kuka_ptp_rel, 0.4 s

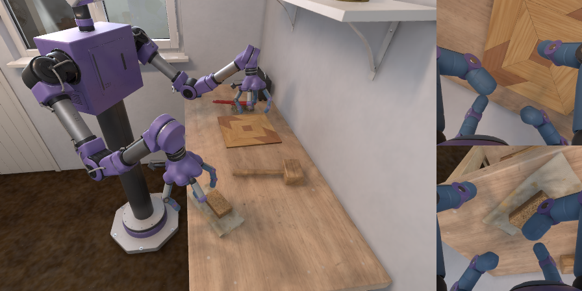R joints 31 12 100 84 -158 18, 646 -318 120, 25 4 -97, 55 81 17, 125, tips 0 -72 179, 34 0 132, 0 73 179, -34 0 132. L joints 42 10 86 90 -156 78, 698 276 155, 21 -20 -96, -98 -9 -19, 110, tips 0 65 179, 34 0 132, 0 -65 179, -35 0 133. Camera 906 -767 754, -28 73 -63, 93 37 1

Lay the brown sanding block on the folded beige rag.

R: PTP_REL {A1 -5.12, A2 12.61, A3 10.64, A4 12.11, A5 0.42, A6 5.90}
R: GRIP(124.6)
L: PTP_REL {A1 0.01, A2 -0.01, A3 -0.04, A4 -0.05, A5 0.05, A6 -0.06}
L: GRIP(109.6)
